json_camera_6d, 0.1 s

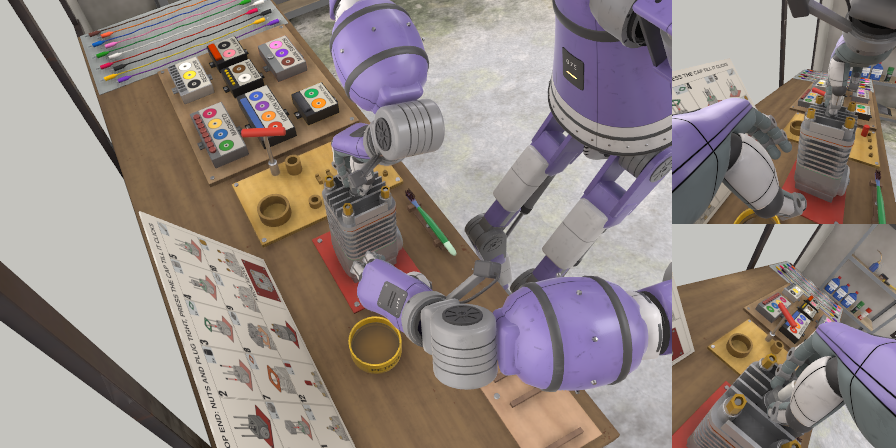R 32 -67 883, 8 56 82, -58 -64 50, 14, tips 16 30 124, 24 59 126, 5 59 125, -10 43 56. L 89 71 781, 24 -3 97, 92 34 -21, 49, tips 15 -15 124, 24 -78 126, 6 -79 125, -10 -41 66. Base. Camera 891, -11 -59 -80
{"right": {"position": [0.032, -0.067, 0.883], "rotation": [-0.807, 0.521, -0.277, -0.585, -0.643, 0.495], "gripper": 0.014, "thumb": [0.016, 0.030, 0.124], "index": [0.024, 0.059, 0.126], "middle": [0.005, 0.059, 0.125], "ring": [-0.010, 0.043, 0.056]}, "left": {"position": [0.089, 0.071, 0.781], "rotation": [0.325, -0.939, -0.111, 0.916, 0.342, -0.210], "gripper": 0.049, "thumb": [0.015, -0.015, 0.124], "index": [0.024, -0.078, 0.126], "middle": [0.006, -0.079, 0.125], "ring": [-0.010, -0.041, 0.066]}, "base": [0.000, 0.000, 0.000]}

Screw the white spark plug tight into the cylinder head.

{"right": {"position": [0.033, -0.069, 0.884], "rotation": [-0.919, 0.366, -0.146, -0.384, -0.746, 0.543], "gripper": 0.000, "thumb": [0.019, 0.052, 0.116], "index": [0.022, 0.045, 0.121], "middle": [0.005, 0.051, 0.121], "ring": [-0.010, 0.042, 0.056]}, "left": {"position": [0.089, 0.070, 0.782], "rotation": [0.325, -0.939, -0.111, 0.916, 0.342, -0.210], "gripper": 0.049, "thumb": [0.015, -0.014, 0.124], "index": [0.024, -0.078, 0.126], "middle": [0.006, -0.079, 0.126], "ring": [-0.010, -0.041, 0.065]}, "base": [0.000, 0.000, 0.000]}
